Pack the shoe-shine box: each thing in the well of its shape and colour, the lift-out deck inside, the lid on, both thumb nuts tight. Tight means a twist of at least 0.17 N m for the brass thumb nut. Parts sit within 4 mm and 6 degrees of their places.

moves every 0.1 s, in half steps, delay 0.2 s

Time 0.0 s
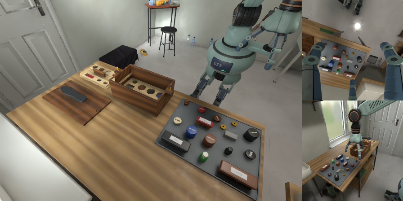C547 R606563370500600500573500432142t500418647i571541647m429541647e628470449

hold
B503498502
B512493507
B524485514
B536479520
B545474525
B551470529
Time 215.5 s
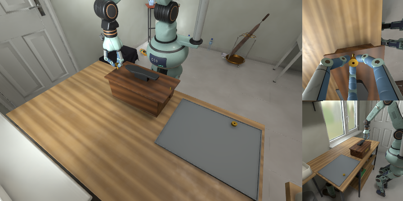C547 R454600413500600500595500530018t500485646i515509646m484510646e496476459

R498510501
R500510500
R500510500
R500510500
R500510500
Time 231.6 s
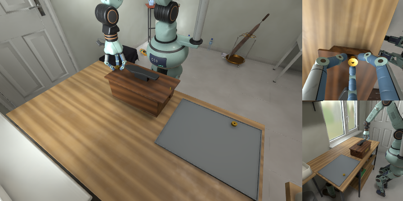C547 R454604413500600501581500558031t500477646i520512647m479512647e494478457

R500500500500508500500t500501500m503499499
R500500500500516500500t500505498i493496497m508496497
R500500500500530500500t500509496i488493494m512493494
R500500500498562501500t500505498i492496497m507496497
R500500500498592501500t500505498i491496496m507495496
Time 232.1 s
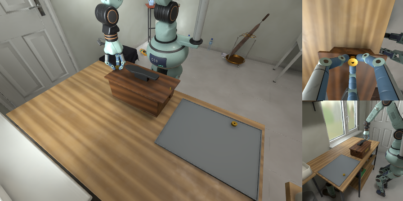C547 R454604413500600501588500547020t500482646i517509646m485509646e494478457

R500500500500606500500t500506497i489495495m509494495
R500500500500608500500t500508496i488495494m510493494
R500500500500608500500t500509496i486494493m512492493
R500498500500610500500t500510495i485493492m513491492
R500498500500608500500t500511495i484493492m514491492
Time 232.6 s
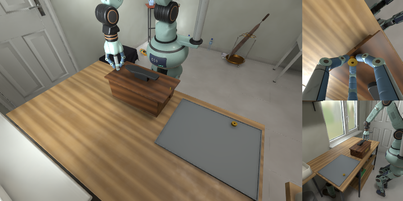C547 R454604413500600500590500456019t500482646i516508646m486509646e494478457

R500498500500608500500
R500498500500610500500
R500498500500610500500
R500498500500608500500
R500498500501608502500
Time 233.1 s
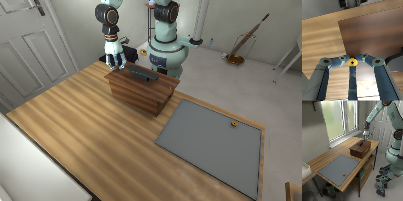C547 R454604413500600500509500400018t500483646i516508646m486509646e494478457

R500498500501608502500
R500498500498608501500
R500498500498608501500
R500498500500608500500
R502498499500608500500
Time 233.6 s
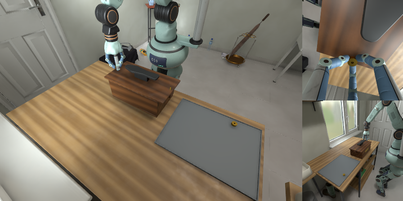C547 R454604413500600500420500440018t500483646i515508646m486509646e494478457

R502498499498610501500
R500498500498610501500
R500498500500608500500
R500498500500610500500
R500498500500608500500i486493492m514490491
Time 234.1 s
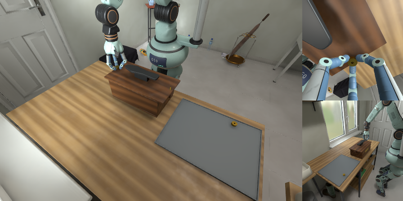C547 R454604413500600500407500536018t500483646i515509646m485509646e494478457

R502498499500608500500
R502498499501610502500
R500498500501610502500
R500498500498608501500
R500498500498610501500
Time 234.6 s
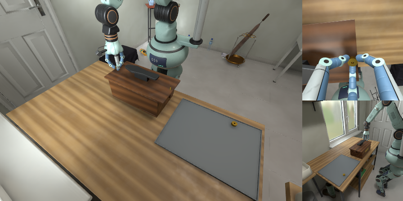C547 R454604413500600501481499598018t500483646i515509646m485509646e494478457

R500498500500600500500
R500498497500562500500
hold
R500498500500504500500
hold
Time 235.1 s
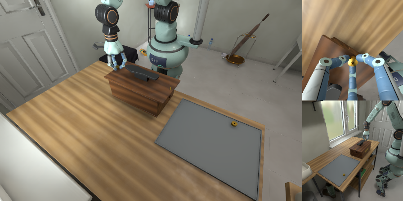C547 R454604413500600500548500588018t500483645i516509646m486509646e494478457

Rt500508497i489494495m511492494
R500498500500498500500t500503499i496498498m504497498
R500498500500496500500t500499500i501501500m499501500
R500500500500492500500t500497500i503502500m497502500
R500500500500482500500t500496500i504502500m496502500
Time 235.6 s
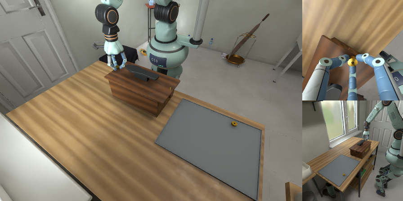C547 R454604413500600500547500588021t500482646i517509646m485509646e494478457

R500500500500448500500
R500500500500410500500t500497500i502501500m497502500
R500500500500394500500t500498500i501501500m498501500
R500500500500390500500t500498500i501501500m498501500
R500500500500390500500
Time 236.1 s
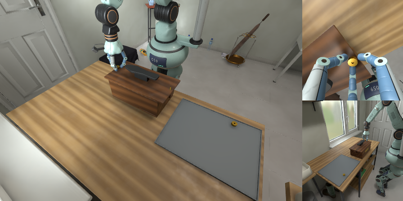C547 R454604413500600500491500600030t500477646i520512646m480512646e494478457

R500500500500390500500
R500500500500390500500
R500500500502392499500
R500500500502390499500
R500500500500390500500
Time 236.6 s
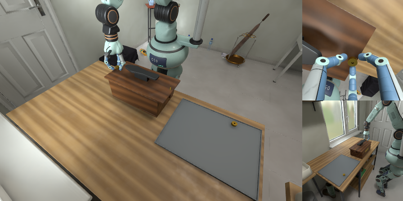C547 R454604413500600500410499543032t500476646i521512646m479512646e494478457

R500500500500392500500
R500500500500390500500
R500500500502388499500
R500500500502390499500
R500500500500392500500
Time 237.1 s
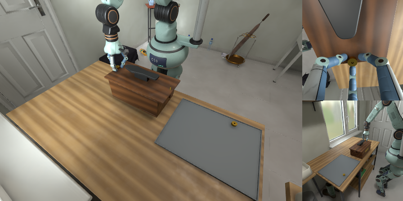C547 R454604413499600500417500445032t500476646i521512646m479512646e494478457

R500500500500390500500
R500500500502390499500
R500500500502390499500
R500500500500390500500
R500500500500390500500
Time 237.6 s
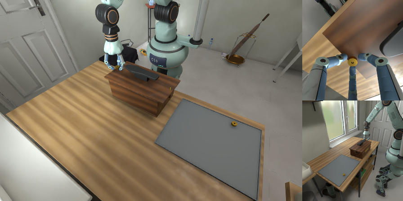C547 R454604413500600500504501400032t500476646i521512646m479512646e494478457

R500500500502390499500
R500500500502390499500
R500500500500390500500
R500500500500390500500
R500500500500390500500
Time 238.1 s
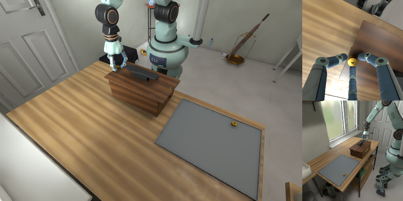C547 R454604413500600500587501452032t500476646i521512646m479512646e494478457

R500500500500392500500
R500500500500392500500
R500500500500398500500
R500500500500436500500
hold
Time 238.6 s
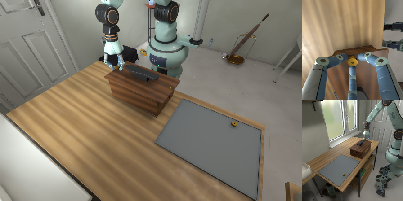C547 R454604413499600500587500548032t500476646i521512646m479512646e494478457

R500500500500496500500
hold
hold
R500500500500502500500t500504500i496498500m504498500
hold
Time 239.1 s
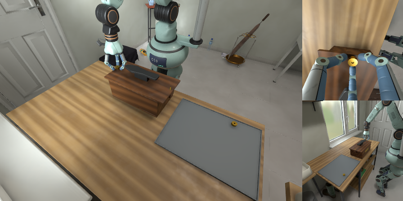C547 R454604413499600500582500557032t500476646i521512646m479512646e494478457

R500500500500504500500m504498500
R500500500500508500500t500504500i496498500m504498500
R500500500500516500500t500502500i497498499m503498499
R500500500500530500500t500507498i491495496m509495496
R500500500500562500500t500511495i486492492m514492492
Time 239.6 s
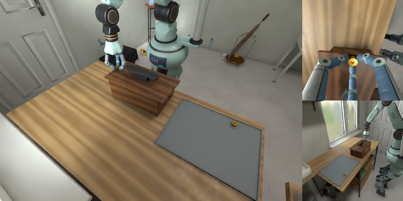C547 R454604413499600500586500552022t500481646i517510646m484510646e494478457

R500500500500592500500t500512494i485492492m514491492
R500500500500604500500
R500498500500608500500t500510495
R500498500500610500500i485494492
R500498500500608500500
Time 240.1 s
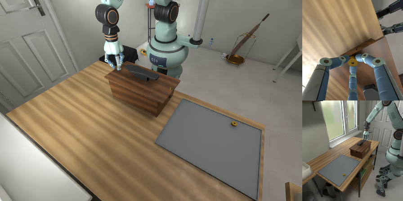C547 R454604413500600500597500474018t500483645i516508645m486509645e494478457

R500498500500610500500
R502498499500608500500
R502498499500608500500
R500498500498608501500i485495493m512490493
R500498500498610501500
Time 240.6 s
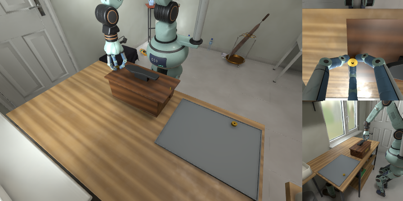C547 R454604413500600500529500404018t500482646i515508645m486509645e494478457

R500498500500608500500
R500498500500608500500
R500498500500608500500
R500498500500610500500
R500498500500610500500
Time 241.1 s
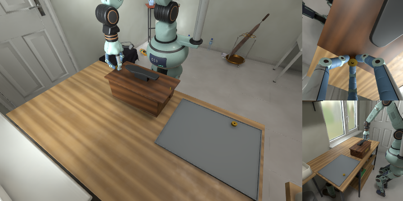C547 R454604413500600500434500425018t500483646i515508645m485509646e494478457

R500498500500608500500
R500498500500608500500
R500498500498608501500
R500498500498608501500
R500498500500610500500
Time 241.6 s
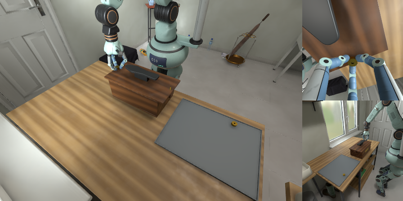C547 R454604413500600500401500517018t500483646i515508645m485509646e494478457

R500498500500608500500
R500498500501606502500
R500498500501608502500
R500498500500608500500
R500498500498608501500
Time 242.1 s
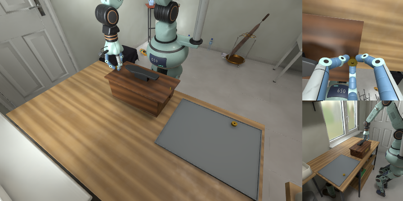C547 R454604413500600501463499593018t500483645i515508645m485509646e494478457

R500498500498608501500
R500498500500602500500
R500498500500564500500
Ri486496493m513491492
R502498499500504500500
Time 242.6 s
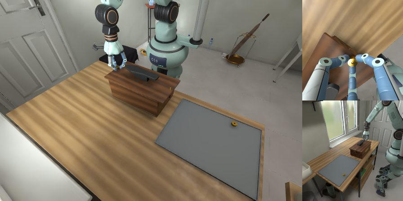C547 R454604413500600500547500588018t500483645i515508645m485509646e494478457

hold
hold
R500498500500498500500t500508496i489496495m510493494
R500500500500496500500t500503499i496498499m504498499
R500500500500492500500t500499500i501500500m499500500
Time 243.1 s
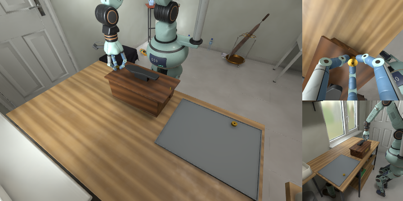C547 R454604413500600500548500588019t500483645i515509646m485509646e494478457

R500498500500482500500t500497500i503501500m497501500
R500500500500448500500t500496500i504502500m497502500
R500500500500414500500
R501500502500400500500i502501500
R501500502500396500500t500499500i501501500m498501500
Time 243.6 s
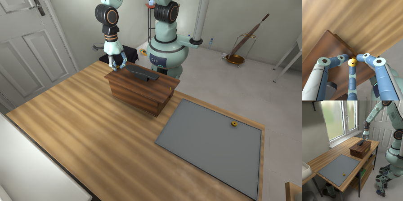C547 R454604413500600500512500599027t500478646i519511646m481511646e494478457

R500500500500394500500t500498500i502501500m498501500
R500500500500394500500
R500500500500394500500
R500500500502396499500t500499501
R500500500502394499500
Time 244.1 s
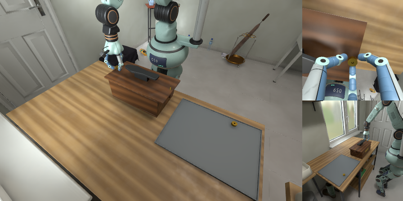C547 R454604413499600500424499565031t500476646i521512646m479512646e494478457

R500500500500394500500
R500500500500396500500
R500500500500396500500
R500500500502394499500
R500500500502394499500
